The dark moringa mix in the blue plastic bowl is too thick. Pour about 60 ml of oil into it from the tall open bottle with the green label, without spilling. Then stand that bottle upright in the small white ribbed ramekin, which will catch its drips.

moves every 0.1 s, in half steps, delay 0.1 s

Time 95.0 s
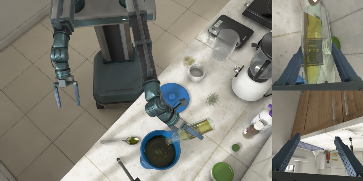C564 R404761355504571430600500506080e399716424 L550757316572563472536431437058e501716358

hold
hold
hold
hold
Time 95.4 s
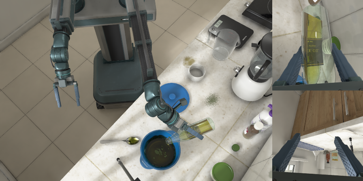C564 R404761355504571430600500506080e399716424 L550757316572563472536431437058e501716358

hold
hold
hold
hold
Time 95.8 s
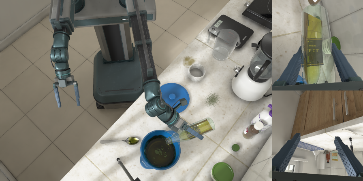C564 R404761355504571430600500506080e399716424 L550757316572563472536431437058e501716358

hold
hold
L496496509496494500500
L493496516490488504500
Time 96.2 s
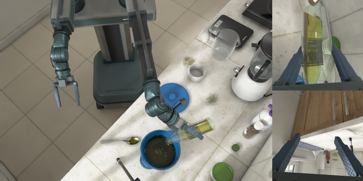C564 R404761355504571430600500506080e399716424 L550757316572563472536431437058e501716358

L491496527483480506500
L492496536478474507500
L491496543476472508500
L491496546476470508500
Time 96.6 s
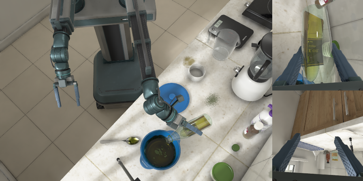C564 R404761355504571430600500506080e399716424 L548757322573563476548426453058e499716362

L493496549475470506500
L495496553475470506500
L496496557475472506500
L497496559475472506500
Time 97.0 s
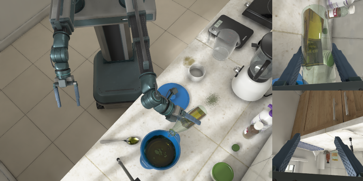C564 R404761355504571430600500506080e399716424 L547756330575563480558423475058e498716368

L499498562475472506500
L501498563477470505500
L503496564477470505500
L504496563476472503500
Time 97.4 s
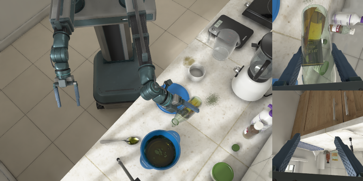C564 R404761355504571430600500506080e399716424 L547757344576564485565424504058e497716379

L505496565474472504500
L506498567476470503500
L507498568476470503500
L509498567476472503500
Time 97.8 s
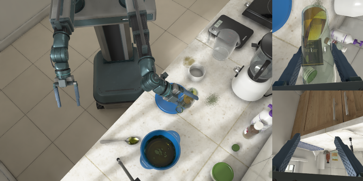C564 R404761355504571430600500506080e399716424 L548757355576564489564428528058e497716387

L511498566475472501500
L512496565475470501500
L512496565475470501500
L514498564475472501500
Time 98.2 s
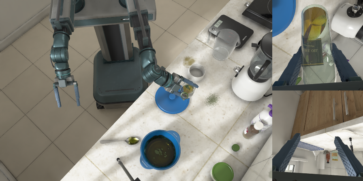C564 R404761355504571430600500506080e399716424 L550757369577564494557437553058e498716398

L515498561475472501500
L516498560477470500500
L518496559477470500500
L520496558476472499500
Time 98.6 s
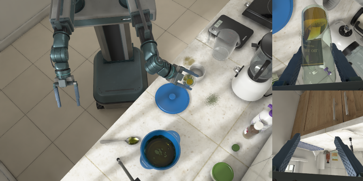C564 R404761355504571430600500506080e399716424 L553757381577564498544449574058e500716407

L521498556476472499500
L521498553476470499500
L522498550476470499500
L522498547476472499500
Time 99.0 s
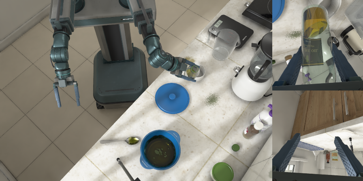C564 R404761355504571430600500506080e399716424 L559757394577564504524465591058e505716416

L524498546475472497500
L525496543475472497500
L524496539475470497500
L525498536476472496500
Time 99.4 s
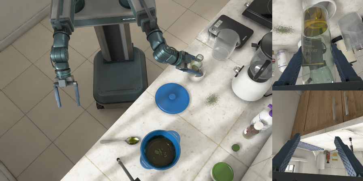C564 R404761355504571430600500506080e399716424 L563757402577564507507480598058e508716421

L522498528479474497500
L519498523482478497500
L514498515486484497500
L510498513492490498500
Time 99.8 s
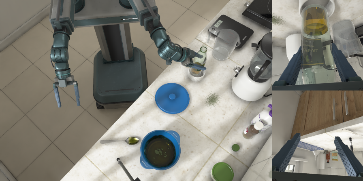C564 R404761355504571430600500506080e399716424 L568757408576564512488496599058e512716423

L504496507494494499500
hold
hold
hold
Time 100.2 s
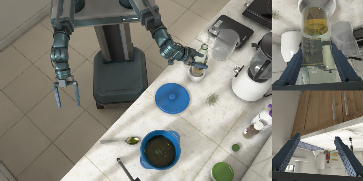C564 R404761355504571430600500506080e399716424 L569757409576564513483500598058e513716424

hold
hold
L501498506
L502498511
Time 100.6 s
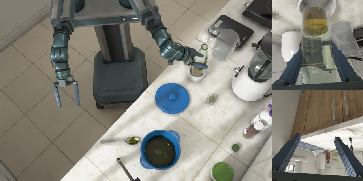C564 R404761355504571430600500506080e399716424 L569756409576564513483500599058e513716424

hold
hold
hold
L499498503
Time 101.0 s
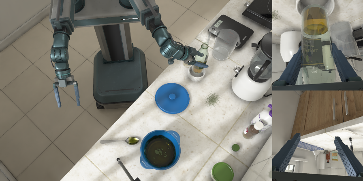C564 R404761355504571430600500506080e399716424 L570757410576564513483500599058e513716425

R499508503e498512501 L499508503e500512500
R499524503e498528501 L499524503e500528500
R499540503e499540498 L500540500e502540499
R500548500e501546497 L500548500e503546501
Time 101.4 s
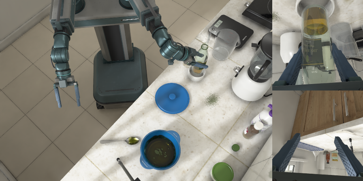C564 R404765355504571430600500506080e399721424 L570760410576564513483500599058e513721425

R500548500e499548498 L499548503e501548502
R499540503e498544501 L499540503e498544501
R499522503e499528503 L499522503e498528501
hold
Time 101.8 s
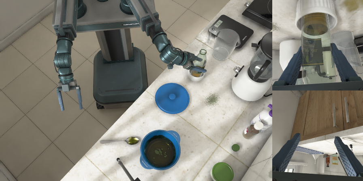C564 R404773355504571430600500506080e399729424 L570769410576564513483500599058e513729425

hold
hold
hold
L498498501500500500522
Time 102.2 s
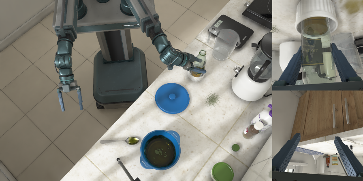C564 R404774355504571430600500506080e399730424 L570770410576564513483500599058e513730425

hold
hold
hold
hold
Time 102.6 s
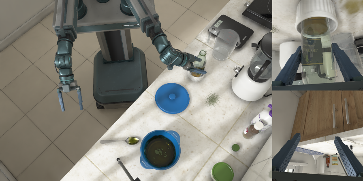C564 R404774355504571430600500506080e399730424 L570770410576564513483500599073e513730425

hold
L497498502
L483498499
L467498497
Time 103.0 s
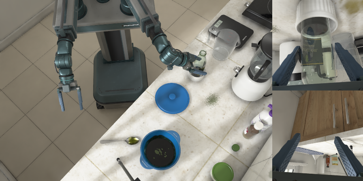C564 R404774355504571430600500506080e399730424 L570770410576564513483500599080e513730425

L450498491
L434498489
L416498486
L407498487
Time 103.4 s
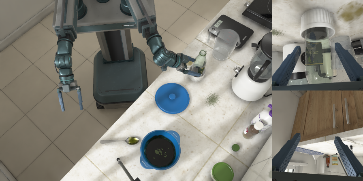C564 R404774355504571430600500506080e399730424 L560770408576564513483500599080e505730424

L418498490
L441498492
L470500497
L490500499
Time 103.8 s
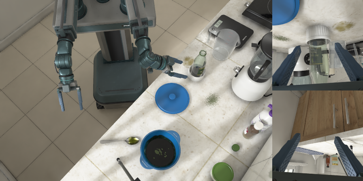C564 R404774355504571430600500506080e399730424 L544770406576563513483500599080e493730422

hold
hold
hold
hold
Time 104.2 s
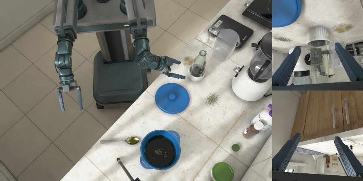C564 R404774355504571430600500506080e399730424 L543770405576564513483500599080e492730422

hold
hold
L500498500
hold
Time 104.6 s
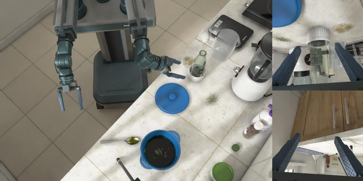C564 R404774355504571430600500506080e399730424 L543770405576564513483500599080e492730422

hold
hold
hold
hold
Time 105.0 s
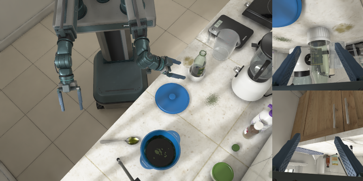C564 R404774355504571430600500506080e399730424 L543770405576564513483500599080e492730422

hold
hold
hold
hold
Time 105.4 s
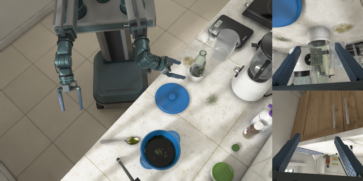C564 R404774355504571430600500506080e399730424 L543770405576564513483500599080e492730422

hold
hold
hold
hold
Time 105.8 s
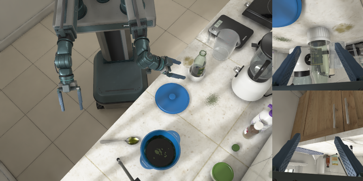C564 R404774355504571430600500506080e399730424 L543770405576564513483500599080e492730422

done
